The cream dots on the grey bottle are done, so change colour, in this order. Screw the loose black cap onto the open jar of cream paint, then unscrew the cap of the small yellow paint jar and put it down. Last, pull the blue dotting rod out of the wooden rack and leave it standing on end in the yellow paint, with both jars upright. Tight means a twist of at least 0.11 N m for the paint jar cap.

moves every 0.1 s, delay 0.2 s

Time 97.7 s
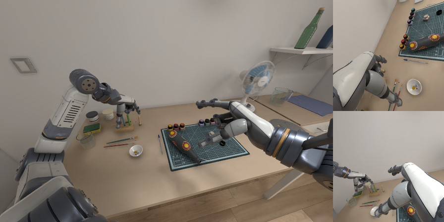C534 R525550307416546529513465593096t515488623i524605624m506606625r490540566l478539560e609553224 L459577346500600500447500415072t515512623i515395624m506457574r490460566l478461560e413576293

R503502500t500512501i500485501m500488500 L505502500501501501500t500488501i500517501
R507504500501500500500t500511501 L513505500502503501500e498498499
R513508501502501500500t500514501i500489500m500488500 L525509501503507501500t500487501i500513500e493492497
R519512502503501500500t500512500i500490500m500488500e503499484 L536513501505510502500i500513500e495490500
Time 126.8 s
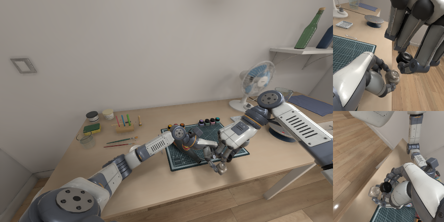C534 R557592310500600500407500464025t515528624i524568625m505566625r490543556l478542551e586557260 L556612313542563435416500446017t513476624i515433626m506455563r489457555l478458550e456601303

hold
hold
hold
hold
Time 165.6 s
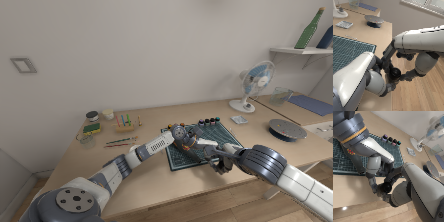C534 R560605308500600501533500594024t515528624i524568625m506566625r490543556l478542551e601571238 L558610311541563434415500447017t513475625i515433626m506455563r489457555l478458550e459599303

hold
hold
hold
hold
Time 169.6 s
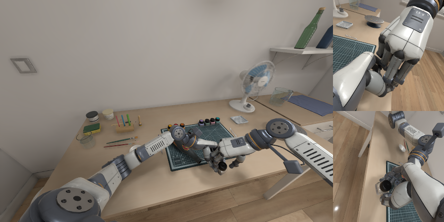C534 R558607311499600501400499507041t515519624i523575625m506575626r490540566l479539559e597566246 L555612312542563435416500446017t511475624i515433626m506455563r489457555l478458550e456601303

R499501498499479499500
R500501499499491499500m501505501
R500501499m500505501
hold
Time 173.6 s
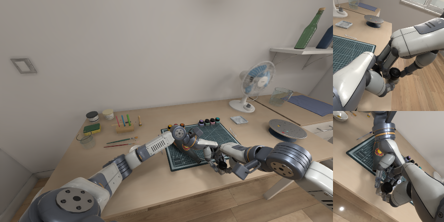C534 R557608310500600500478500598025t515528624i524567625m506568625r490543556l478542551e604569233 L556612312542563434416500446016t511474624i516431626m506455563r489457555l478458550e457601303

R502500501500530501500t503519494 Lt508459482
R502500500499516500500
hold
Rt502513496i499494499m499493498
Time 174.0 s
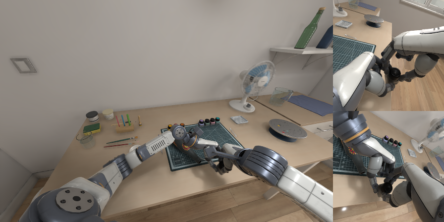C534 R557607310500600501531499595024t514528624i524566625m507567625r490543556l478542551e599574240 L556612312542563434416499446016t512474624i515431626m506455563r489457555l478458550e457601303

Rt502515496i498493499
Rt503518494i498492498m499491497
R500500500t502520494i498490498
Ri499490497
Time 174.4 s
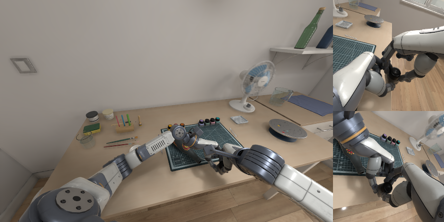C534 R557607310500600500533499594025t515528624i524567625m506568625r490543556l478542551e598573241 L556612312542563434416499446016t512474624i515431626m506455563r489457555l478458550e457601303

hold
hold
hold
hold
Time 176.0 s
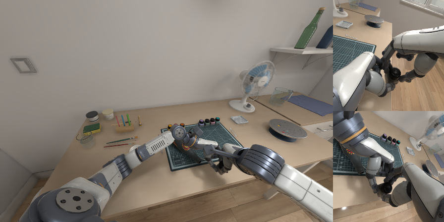C534 R557607310500600500533500595028t516526625i524568625m506569625r490543556l478542551e598573241 L556612313542563435416500446016t512474624i515431626m506455563r489457555l478458550e457601303

Rt500494500i499504500m500507500l500499503
Rt500498500m500506500r500499506l501498505
Rm500506501l500500503
hold
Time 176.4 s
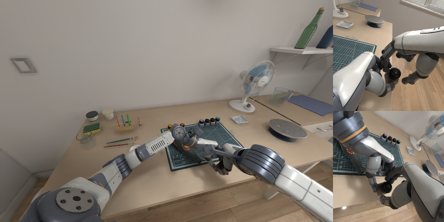C534 R557607310500600500533500595041t515519624i524575625m506574625r490541559l478541554e599573241 L556612313542563435416500445016t511474624i515431626m506455563r489457555l478458550e456601303

Rm500506501r500500502l501500502
Rr500500502l501500502
R500500501500498500500
R500500501500490500500r500500502l500500501
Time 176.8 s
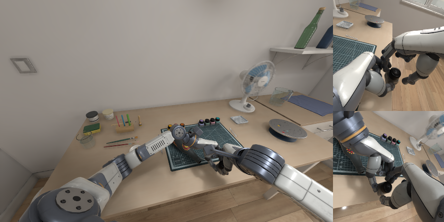C534 R557607310500600500533500595041t515519625i523575625m506575625r490541563l478540557e599573241 L556612313542563435416500445016t511474624i514431626m506455563r489457555l478458550e457601303

R500500500500479500500
R499500500500465500500
R498500500500454500500m502506502r500499501l501499501
R497500501501453500500m502506502e510483488
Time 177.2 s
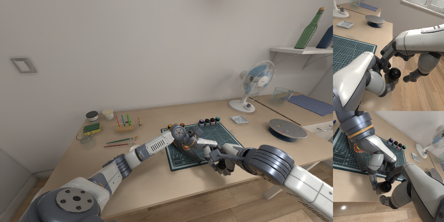C534 R560605308501600499512501599041t515519625i523575625m505575625r490541565l478540559e602571236 L558610312542563434416499446016t511474624i514431626m506455563r489457555l478458550e459599303

R498501501501455500500m502507502e508477495
R501500501500457499500m501503501
R499500501500457500500m502503500
R498501500500455500500
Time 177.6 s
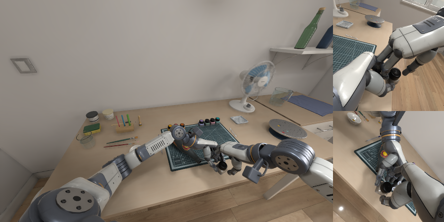C534 R558607310501600500447501585042t515519625i523575625m506578626r490540566l479539560e605567233 L556612313542563435416499445016t511474624i515431626m506455562r489457555l478458550e456601303

R499503499499452499500
R499503500499450499500m501503500
R497502499499448499500m501502500
R497501499500452499500
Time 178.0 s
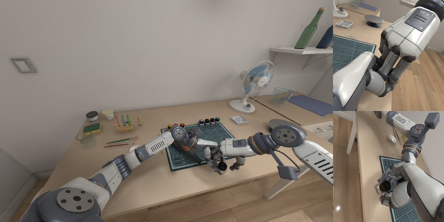C534 R558607310500600500405500532042t515519625i523575625m507578626r490540566l479539560e600567241 L555612312542563435416500445016t511474624i515431626m506455563r489457555l478458550e456601303

R497502497499462498500
R498502498499475498500
Rm500505501 Lt510459482i509545478
R499502499499497499500m500505501
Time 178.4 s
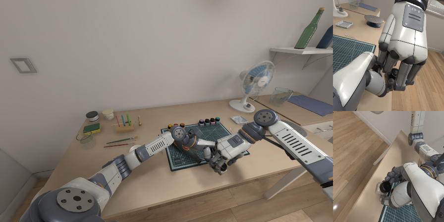C534 R560605309499600501404500471041t515519625i523575625m507575625r490540566l479539560e591563254 L558610311542563434415500447016t510474624i515431626m506455563r489457555l478458550e458599302

hold
hold
Rm499505502
hold
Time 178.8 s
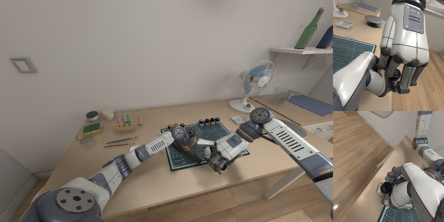C534 R557607310500600500407500465041t515519625i523575625m507576625r490540566l479539560e586564258 L556612313542563435416500446016t510474624i515431626m506455563r489457555l478458550e456601303

hold
hold
Rt500505500i500495500m500496500
Rm500495500 Lt512459482
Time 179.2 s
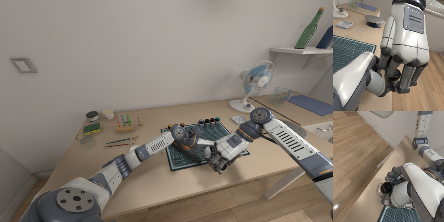C534 R557607310500600500407500464041t515519625i523575625m506576625r490540566l479539560e586564258 L556612313542563435416500446016t510474624i515431626m506455563r489457555l478458550e456601303

Rt500505500i500495500m500495500
Rt500505500i500495500m500495500
Rt499504500i500495500m499495500 Lt509459482
Rt499500500i500495500m499495500
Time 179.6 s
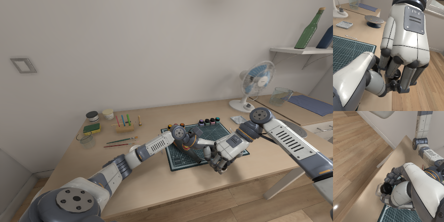C534 R557607310499600500407499464031t516524625i523569625m507571625r490540566l479539560e586564258 L556612313542563435416500446016t511474624i515431626m506455563r489457555l478458550e456601303

Ri500495500m499495500
Rt500505499i500498500m500499500
Rt501515496i499495498m500497498r500500498l500500498
R501501500t502523494i499492497m500494497r500500497
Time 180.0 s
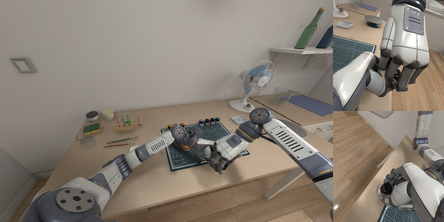C534 R557607310500600500407500464028t515523625i524565626m506566625r490540566l479539560e586564258 L556612313542563435416500446016t511474624i514431626m506455563r489457555l478458550e456601303

Rt502524493i499490497m500491497l501500497
Rt502522494i499489497r500500497l501501497
Rm499491497r500500497
Rl501500498
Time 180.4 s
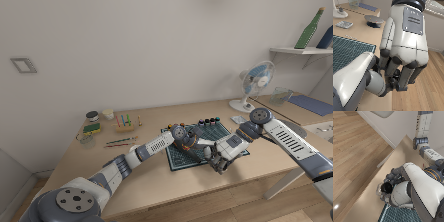C534 R557607310500600500406500465024t516527624i524566625m507567625r490540564l479539557e586564258 L556612313542563435416500446016t511474624i514431626m506455563r489457555l478458550e456601303

R500500500500502500500r500500497l500500498e503496498
R500500500500507500500
R500500500500518500500r500501497l500500498
R500501500500534501500
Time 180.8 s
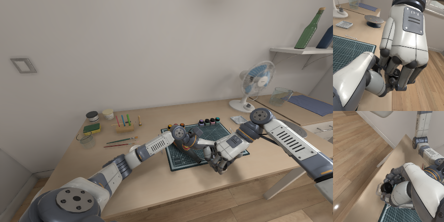C534 R560605308500600500405500468024t515527624i524566625m506567625r490540560l479540554e589561256 L558610311541563434415500447016t511474624i514431626m506455563r489457555l478458550e459599303

R500500500501546501500r500501498l500501498
R500500501501552501500
R500500501500551501500e523500464
R500500500500548501500m500490496r500501499l500501499
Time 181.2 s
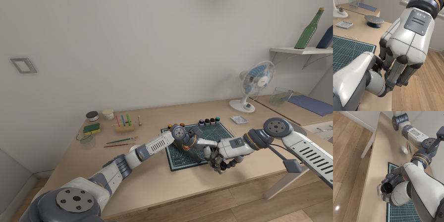C534 R557607310501600500402500521024t514528624i524565625m506567625r490541558l478540552e596566247 L556612313542563434416500446016t510474624i515431626m506455563r489457555l478458550e456601303

R500500500500545501500
R500500500499543502500e506502486
R499500500499542502500r500501499e499516494
R500501500500544501500e492525503
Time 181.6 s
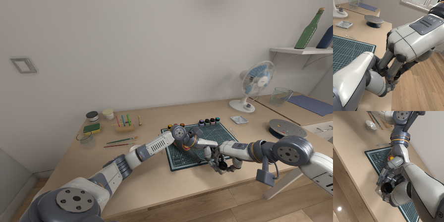C534 R557607310501600500440500580024t514527624i524565625m506567625r490542557l478541551e604566234 L556612313542563434416500446016t512474624i515431626m506455563r489457555l478458550e457601303

R501501500500548501500t506520493r499501499
R501500501500546501500
R502500501499538500500t510520494
R503500501499526500500
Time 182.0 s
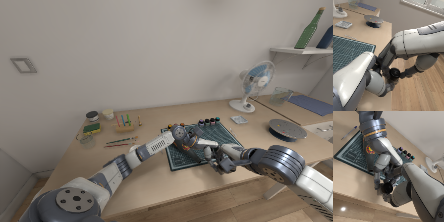C534 R557607310500600500502500600024t510528624i525565625m507568625r490542556l478542551e602573234 L556612312542563434416500446016t510474624i515431626m506455563r489457555l478458550e457601303

R504501500499514500500t513521494i497490497
R505501500
Rt514522493
hold
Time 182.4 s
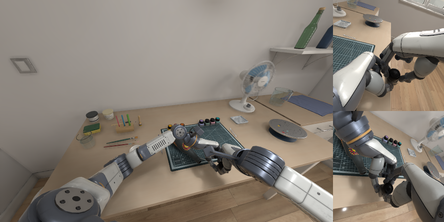C534 R559605308500600501532499595024t509527624i524563625m509568625r489543556l478542551e600573239 L559610311540563433415499448015t508473623i516431626m506455563r489457555l478458550e460599303

Lt513460483
hold
Rt512522493i498492497
hold
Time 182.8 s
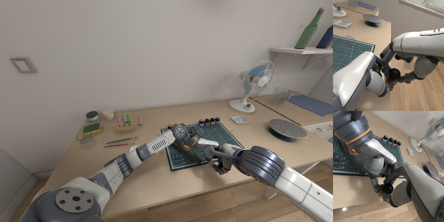C534 R556607310500600501531499595023t513527624i524563625m508568625r489543556l478542551e598575241 L556612312541563433415499447015t509473624i515430626m506455563r489457555l478458550e457601303

hold
hold
hold
Lt513461483
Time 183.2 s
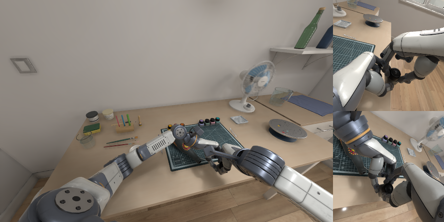C534 R556607310500600501531499595023t514527624i524563625m508568625r489543556l478542551e598575241 L556612312541563434415499447015t509472624i515430626m506455563r489457555l478458550e457601303

Rt512522493
hold
hold
hold
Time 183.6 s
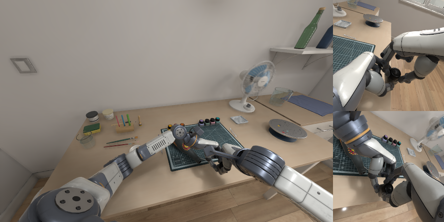C534 R557607310500600501531499595023t514528624i524563625m508568625r489543556l478542551e598575241 L556612312541563434415499447015t510472624i515430626m506455563r489457555l478458550e457601303

Rt503517495i499494499m498485495
Rt492508497i500496499m499490497
Lt503460482
Rt492505498i500495499m500491497
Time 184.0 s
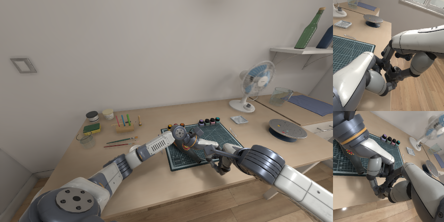C534 R557607310500600501533499594000t526546619i522557623m506563624r489543556l478542551e598574241 L556612312541563434416499446016t518473624i514430626m506455563r489457555l478458550e457601303

hold
Rt493506498
Rt493507498i499494498m500490497 Lt501460482
hold
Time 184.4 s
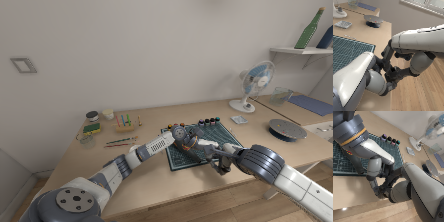C534 R557607310500600501533499594000t524545620i523556624m506562624r489543556l478542551e598574241 L556612312542563434416500446016t518473624i514430626m506455563r489457555l478458550e457601303

hold
Rt493508497i499493498m499490496
Rm499490496 Lt502461482i510547477
hold
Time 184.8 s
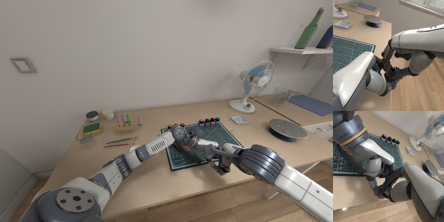C534 R557607310500600501533499594000t524546620i523556624m507561625r489543556l478542551e598574241 L556612312542563434416500446016t516473624i514430626m506455563r489457555l478458550e457601303

Ri499492497m499490496
Rt493508497
hold
Rm500490496
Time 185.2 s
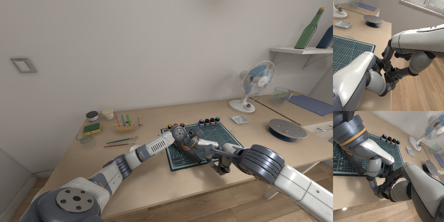C534 R557607310500600501533499594000t524546620i523556624m506560625r489543556l478542551e598574241 L556612312542563434416500446016t514473624i514430626m506455563r489457555l478458550e457601303

Ri499491497
Rt493509496 Lt504461482
hold
hold
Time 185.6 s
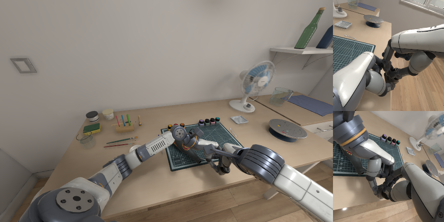C534 R557607310500600501533499594000t524547620i523556625m506559625r489543556l478542551e598574241 L556612312542563434416500446016t513473624i514430626m506455563r489457555l478458550e457601303

hold
hold
hold
Rt495508497
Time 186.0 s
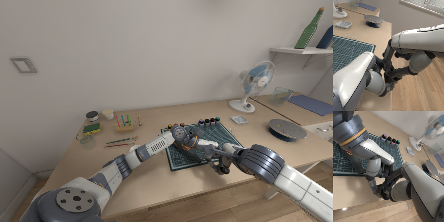C534 R557607310500600501533499594000t523547620i523556625m506557624r489543556l478542551e598574241 L556612312542563434416500446015t510473624i514430626m506455563r489457555l478458550e457601303

Rt494503499i499493498m500495498
Rt494500500i499495498m500497499r500500501l500500501
Rt494491502i500502499m500504500r500499503l501499502
Rt493477504i501514500m500515501r500499504l501498505
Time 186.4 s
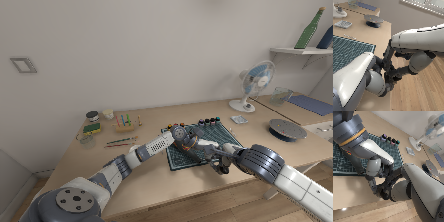C534 R557607310500600501533499594000t522547620i523557625m506556624r489543556l478542551e598574241 L556612312542563434416500446015t509473624i514430626m506455563r489457555l478458550e457601303

Rt493470504i501514500m500517501r500499505
Rt493468504i500517501m500517501
Rt494475500l500500502 Lt510461482
Rt495484499m500507500r500500502l500500502
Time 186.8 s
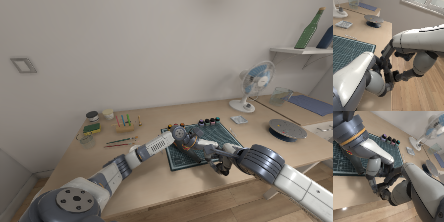C534 R557607310500600500533500594028t518527624i524569625m506570625r490541561l479540556e598574241 L556612312542563435416500446015t509472624i514430626m506455563r489457555l478458550e457601303

Rt499498500i500502500
Rt501505501m500505501r500500502l500500502
Rm500505501r500500502
R500500501t502505500m500506501
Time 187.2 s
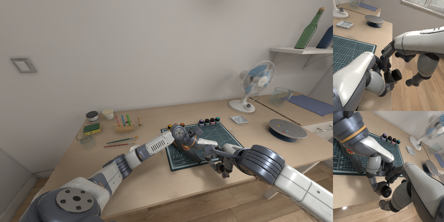C534 R557607310500600500533500594051t513510624i523577626m506575624r490541563l478539558e598574241 L556612313542563435416500445015t510472624i514430626m506455563r489457555l478458550e457601303

R500497501t501502500m500506501l501500501
R500493500r500499501
R500485500
R501478500m500503501 L500500501
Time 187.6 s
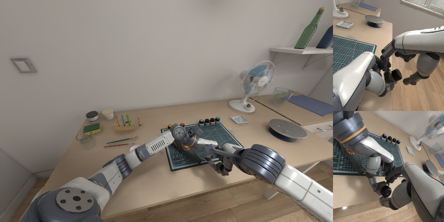C534 R557606310500600500533500594046t515516624i524577626m506577625r490541565l478539559e598574241 L556612313542563435416500445015t510472624i514430626m506455563r489457555l478458550e457601303

R505476498m500498500 L501501505500498500500
R511478495500501500500m500497500 L503501513500494500500
R518481492500502500500m500496500 L505503526500488500500
R523484490500503500500m500498500 L508504538501483500500
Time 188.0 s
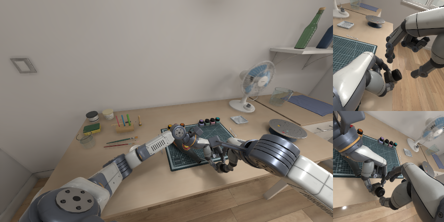C534 R562595308500600500534500594048t515516624i524577626m506580626r490540566l479539559e601569240 L559610313543563435417500445015t510473624i514430626m506455563r489457555l478458550e459599303

R524488491500503500500 L510505546501480500500
R520491492500502500500 L510505549500478499500
R513494495 L511506552500476499500
R506497498 L511505550500477500500
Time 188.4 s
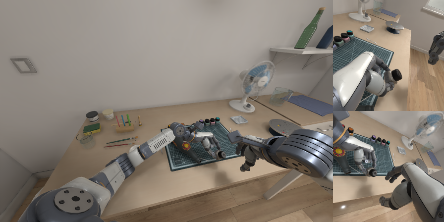C534 R569591305500600500537500593046t515516625i524577626m506578626r490540566l479539559e603567236 L560614332559563449435500424015t510473624i514430626m506455563r489457555l478458550e459600304

R502499499 L511505550500477500500
L511506551501476500500
L511506550501477500500
L511508546501478500500
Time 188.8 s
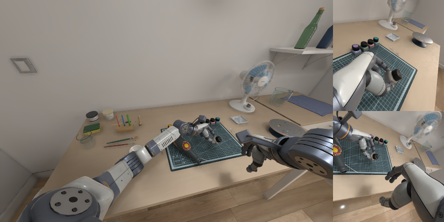C534 R574588303500600500538500592046t515516625i524577626m506577626r490540566l479539559e606564232 L568615353572563471463499407015t510473624i514430626m506455563r489457555l478458550e469598304

L509514536501483500500
L506520524500488500500
L503524513500493500500
L501524504
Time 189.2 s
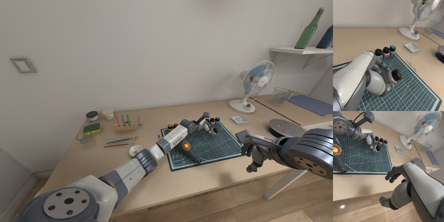C534 R571590304500600500537500593046t515516625i524577626m506577626r490540566l479539559e604566234 L569622373577563493491500400015t510473624i514430626m506455563r489457555l478458550e479597306

L500519501t507461482i509547477
L500513501
L500511500t508460482
L500510499
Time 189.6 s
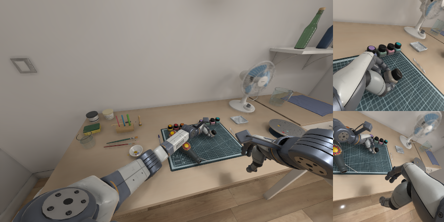C534 R571590304500600500537500593046t515516625i524577626m506577626r490540566l479539559e605566234 L570630376578562496494500400015t511473624i515430626m506455563r489457555l478458550e484596305

hold
hold
hold
hold
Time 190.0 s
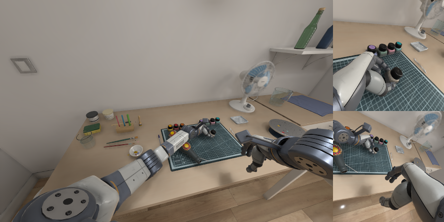C534 R571590304500600500537500593046t515516625i524577626m506577626r490540566l479539559e605566234 L570631376578562496495501400015t514473624i516430626m506455563r489457555l478458550e485596305

hold
hold
hold
hold
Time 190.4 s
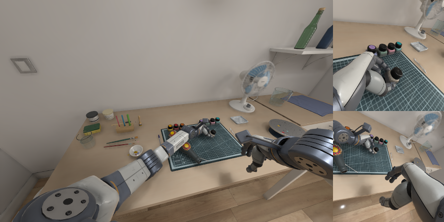C534 R571590304500600500537500593046t515516625i524577626m506577626r490540566l479539559e605566234 L570631376578562496495501400015t514473624i516430626m506455563r489457555l478458550e485596305

hold
hold
hold
hold
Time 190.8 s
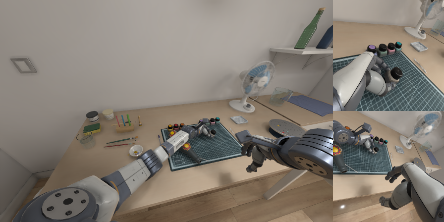C534 R571590304500600500537500593046t515516625i524577626m506577626r490540566l479539559e605566234 L570631376578562496495501400015t514473624i516430626m506455563r489457555l478458550e485596305

hold
hold
hold
hold
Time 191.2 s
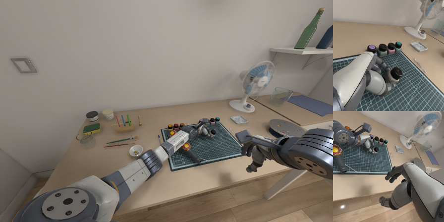C534 R571590304500600500537500593046t515516625i524577626m506577626r490540566l479539559e605566234 L570631376578562496495501400015t514473624i516430626m506455563r489457555l478458550e485596305

hold
hold
hold
hold
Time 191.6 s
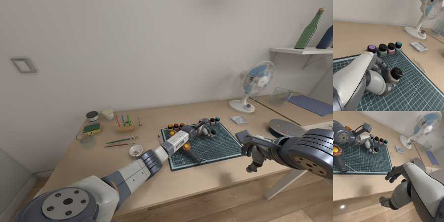C534 R571590304500600500537500593046t515516625i524577626m506577626r490540566l479539559e605566234 L570631376578562496495501400015t514473624i516430626m506455563r489457555l478458550e485596305

hold
hold
hold
hold
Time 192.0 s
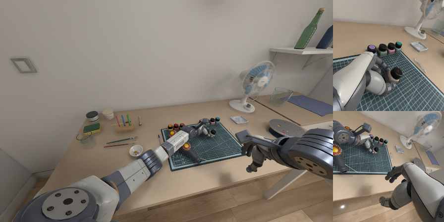C534 R571590304500600500537500593046t515516625i524577626m506577626r490540566l479539559e605566234 L570631376578562496495501400015t514473624i516430626m506455563r489457555l478458550e485596305

hold
hold
hold
hold
